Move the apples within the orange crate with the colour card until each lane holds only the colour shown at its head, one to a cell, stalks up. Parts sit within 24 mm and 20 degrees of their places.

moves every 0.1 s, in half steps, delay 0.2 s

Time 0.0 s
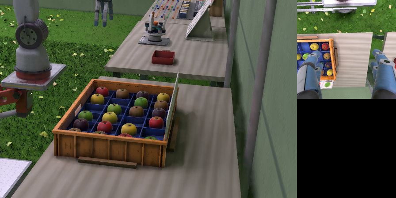C521 R455615791499600500512500599126t518426647i518574647m482574647r482426647e365530798

hold
B500497500
B500488500
B500477500
B500465500
B500455500
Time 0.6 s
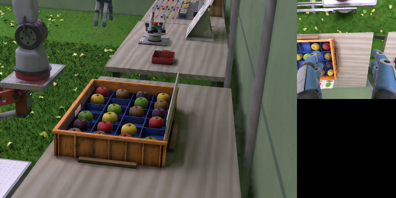C521 R455615789499600500512500599126t518426647i518574647m482574647r482426647e364530796

B500446500
B500440500
B500435500
B500433500
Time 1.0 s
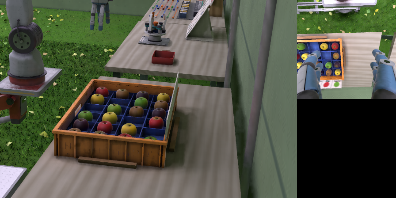C521 R452615765499600500512500599126t518426647i518574647m482574647r482426647e361530771

B500433500
B500435500
B500440500
B500446500
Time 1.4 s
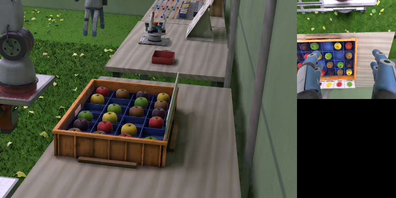C521 R448615737499600500512500599126t518426647i518574647m482574647r482426647e358530743

B500454500
B500463500
B500474500
B500485500
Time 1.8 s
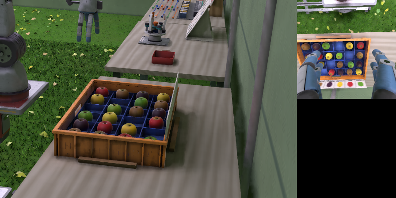C521 R446615717499600500512500599126t518426647i518574647m482574647r482426647e355530723

hold
hold
hold
hold
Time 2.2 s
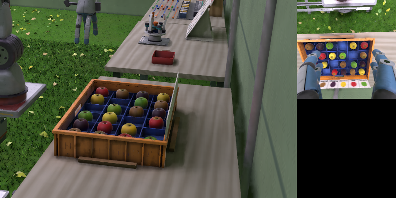C521 R445615713499600500512500599126t518426647i518574647m482574647r482426647e355530719

hold
R506510512503500500500t500503500i500497500m500497500r500503500
R512522530506500499500t500506500i500494500m500494500r500506500
R520538549508500499500t500509500i500491500m500491500r500509500
R526550561511500499500t500510500i500490500m500490500r500510500
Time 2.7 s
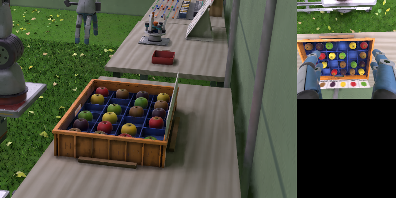C521 R446617715499600501512499599126t518428647i518572647m482572647r482428647e356530719

R530560566512500497500t500509500i500490500m500490500r500510500
R529564563512500497500t500507500i500490500m500490500r500511500
R526568558514502498500t500505500i500489500m500489500r500511500
R524574554514502498500t500505500i500489500m500489500r500511500
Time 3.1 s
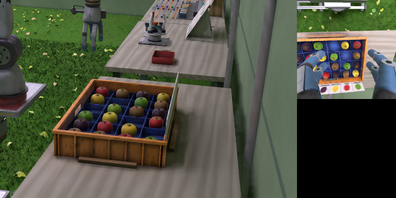C521 R452628728501600508512492599103t518440647i518559647m482559647r482441647e366530718

R520578546512500497500t500506500i500489500m500489500r500511500
R518584539512500497500t500508500i500491500m500491500r500504500
R512588530510500497500t500508500i500496500m500496500r500504500
R510590523507500498500t500508500i500497500m500497500r500504500
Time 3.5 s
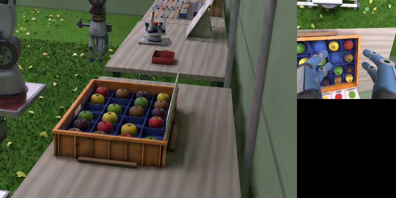C521 R457643739501598517512483598083t518448647i518546647m482546647r482454647e379531720

R506578512t500500499i500494499m500494499r500507499
R502560504t500513499i500474495m500474495r500525496
R499536502501500498500t500499500i500500499m500500499r500500499
R500520500t500501500i500507501m500507501r500494501
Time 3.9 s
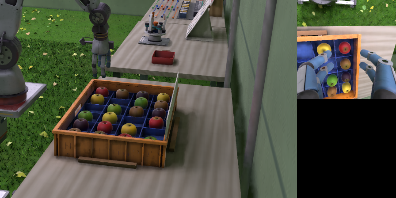C521 R459661743502598521512478597069t518454647i518539646m482539646r482460646e392534722

R500508500t500502500i500509502m500509502r500493501
Rt500502500i500505501m500505501r500496501
Rt500499500i500503500m500503500r500497500
Rt500498500
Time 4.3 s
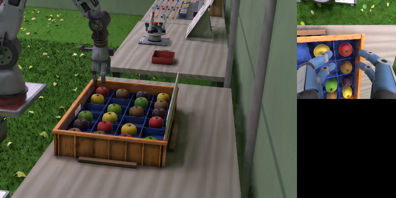C521 R459665743503598522512478597063t518460647i518539647m482539647r482461646e394534722

hold
hold
R502524501503500500500t500502500i500498500m500498500r500502500
R502548504506500499500t500505500i500495500m500495500r500505500
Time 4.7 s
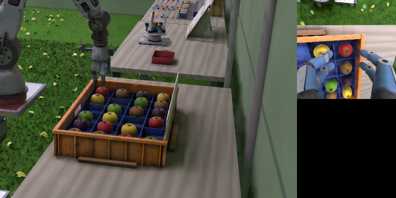C521 R459665743503598522512478597067t518458647i518542647m482542647r482458647e394534722

R502562507506500499500t500505500
R501560508506500499500t500505500i500495500m500495500r500505500
R502552507t500505500i500495500m500495500r500505500
R501540506t500505500i500495500m500495500r500505500
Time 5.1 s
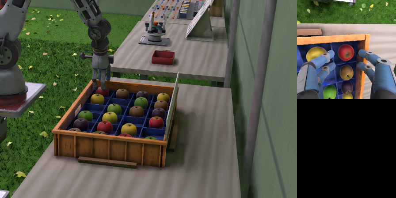C521 R459676745503597526512474596058t518464647i518537647m482537647r482463647e404538723

R499528504t500505500i500495500m500495500r500505500
R500518503t500505500i500495500m500495500r500505500
R499508502t500505500i500495500m500495500r500505500
Rt500505500i500500499m500495500r500504500
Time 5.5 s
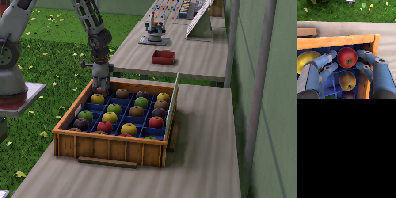C521 R459682746503596526512473596047t518469647i518532647m482532647r482470646e410540724

Rt500501500i500501500m500495500r500499500
Rt500504499i500492499m500493499r500506499
Rt500511497i500481496m500483495r500516496
Rt500518494i500472491m500474491r500526491
Rt500519493i500472490m500474490r500526490
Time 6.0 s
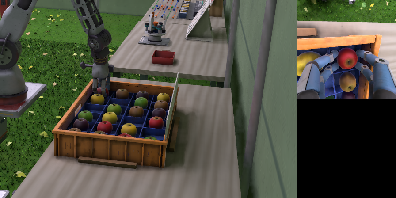C521 R459683746503596526512473596042t518472647i518530646m482528647r482473646e411541724

Rt500518494i500473491m500475491
hold
Rr500525491
R502500501
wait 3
R500486500
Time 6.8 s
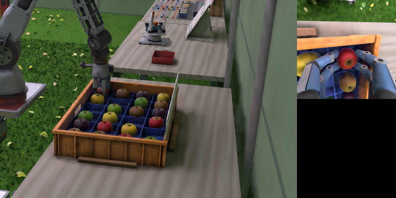C521 R459683746503596526512473596038t519474646i518529646m482527646r482474646e411541724

R501468498
R511450486
R526444470
R537454455497500500500
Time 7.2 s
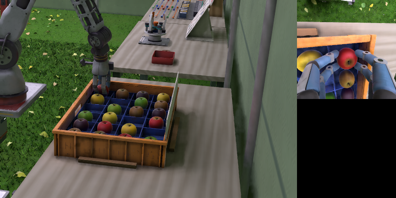C521 R460677745503596526512473596038t519474646i518529646m482527646r482474646e406539723

R545472446
R550490442496500502500
R548502441494500501500
R546520444
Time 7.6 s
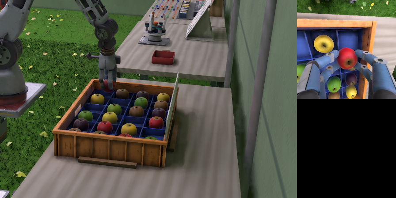C521 R469670734503597525512475596038t519474646i518529646m482527646r482474646e406538719

R542534449497500500500
R531548463497500500500
R519550479
R509540492
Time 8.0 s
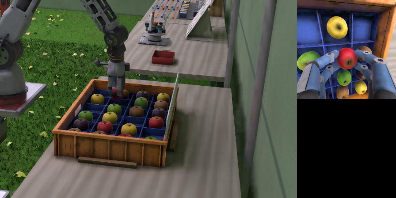C521 R478677724502597523512477597038t519474646i518529646m482527646r482474646e416544714

R502524497498502499500
hold
R500502500
hold
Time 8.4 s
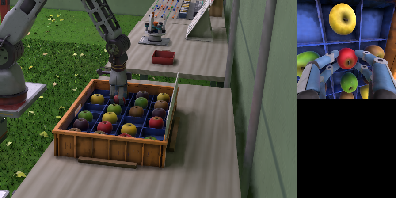C521 R479683723503598522512478597038t519474646i518529646m482527646r482474646e421546714

hold
R500502500t499513496i500480494m500481494r500519494
Rt500504499i500493499m500493499r500507499
Rt500499500i500500501m500501500r500499500
Ri500501500
R500498500
R499488502t500499500i500500499m500501500r500500499
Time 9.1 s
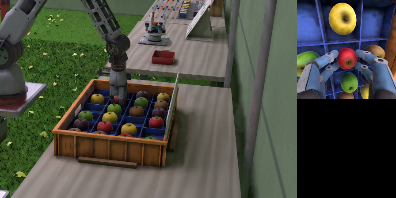C521 R479683723503598522512478597042t519472646i518530647m482529646r482472646e421546714

R494466501494500501500t500497500i500502500m500502500r500498500
R486448502492500501500t500492500i500507500m500507500r500493500
R468450505486500502500t500489500i500510500m500510500r500489501
R450466509483500502500t500492500i500507500m500508500
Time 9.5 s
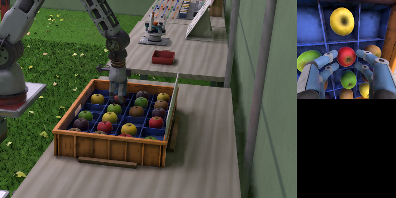C521 R477676723502598519512481597048t519469646i518533646m482531646r482470646e415543715

R439480511480500502500i500503500r500495500
R434490510482500504500
R434498510485500503500
R438504508489500501500
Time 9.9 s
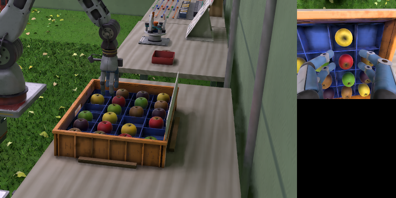C521 R465671724501600505513495599062t519461646i518539646m482539646r482461646e403537719

R461510505
R486514502499500502500
hold
hold
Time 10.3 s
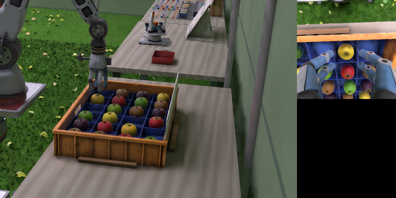C521 R457673725500600500513500599062t519461646i518539646m482539646r482461646e399536721

hold
hold
R500520500t499502500i500498500m500498500r500502500
R500538500t499505500i500495500m500495500r500505500
R500542500t500505500
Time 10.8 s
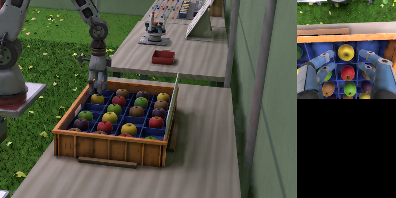C521 R457673725500600500513500599062t519461646i518539646m482539646r482461646e400536721

R498534499t500505500i500495500m500495500r500505500
R498526499t500505500i500495500m500495500r500505500
R500516500t500505500i500495500m500495500r500505500
Rt500505500i500495500m500495500r500505500
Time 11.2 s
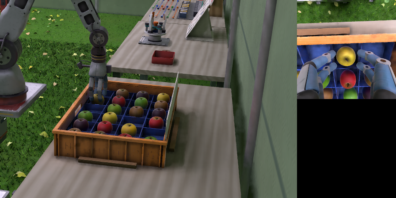C521 R457682725500600500513500599051t518467646i518534646m482534646r482466646e408539721

Rt500499500i500495500m500495500r500505500
Ri500501500m500501500r500505500
Ri500501500m500501500r500505500
Rt500505499i500494499m500493499r500506499
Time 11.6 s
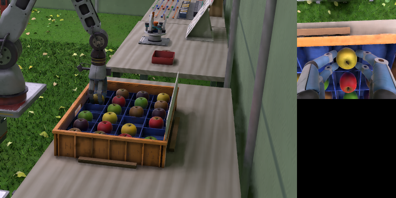C521 R457683725500600500513500599045t518470647i518530646m482530647r482471646e409540721

Rt500513498i500482496m500482496r500515496
Rt500519495i500473492m500473491r500524491
Rt500519494i500473491m500473490r500526490
R500498500m500474491
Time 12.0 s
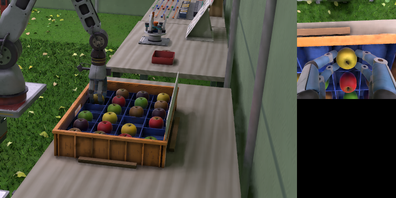C521 R457683725500600500513500599041t519471646i518528646m482527646r482474646e409540721

R500486500m500475491
R501468496
R498450480
R495440461
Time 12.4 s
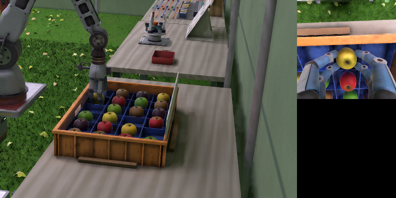C521 R457680725500600500513500599040t519472646i518528646m482527646r482475646e406538721

R493452441
R492478428
R491510424497500500500
R490532431
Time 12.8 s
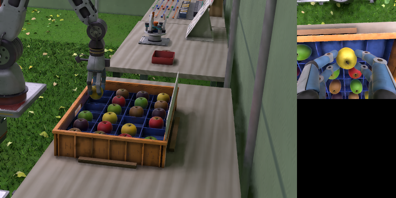C521 R455671713500600501513499599040t519472646i518528646m482527646r482475646e396535716

R493548454
R496554476
R499542492
R500524497
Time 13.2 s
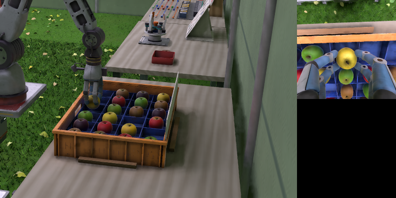C521 R454680703500600500513500599040t519472646i518528646m482527646r482475646e404538712

R500510500
hold
hold
R500502500t500513496i500480494m500481494r500519494
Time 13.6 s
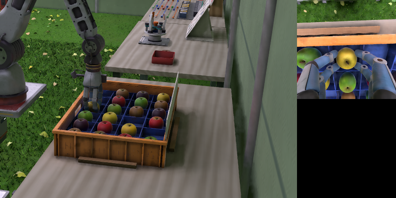C521 R454683703500600500513500599040t519472646i518528646m482527646r482475646e407539711

Rt500505499i500493499m500493499r500507499
Rt500499500i500501500m500501500r500499500
hold
R500496500
R500488500t500499500i500501500m500500499r500500499
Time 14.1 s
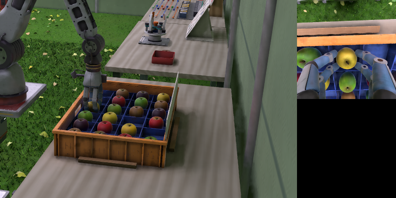C521 R454683702500600500513500599044t519470646i518530646m482529646r482473646e407539711

R506466499t500497500i500502500m500502500r500498500
R514446498t500493500i500507500m500507500r500491500
R534448496t499491500i500509500m500510500r500488500
R555464492t499494500i500507500m500508500r500491500
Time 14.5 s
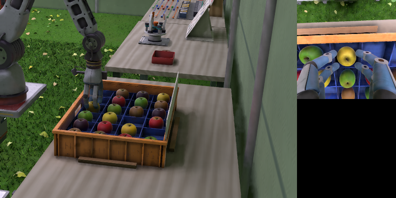C521 R455677702500600499513500599050t519467646i518532647m482531646r482470646e402537712

R566478490
R569488490
R570498491
R563506491
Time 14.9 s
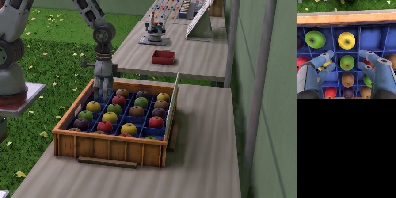C521 R468671700500600500513500599062t518461646i518539646m482539646r482462646e406539711

R538510494
R514512498
R503508500
hold
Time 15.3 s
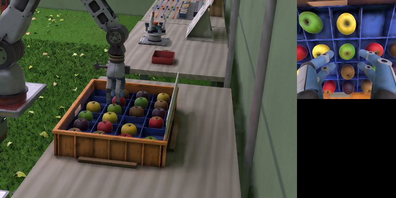C521 R477673699500600500513500599062t518461646i518539646m482539646r482462646e413542710

hold
hold
R499520502t500503500i500497500m500497500r500503500
R498538503t500505500i500495500m500495500r500505500
R499542502
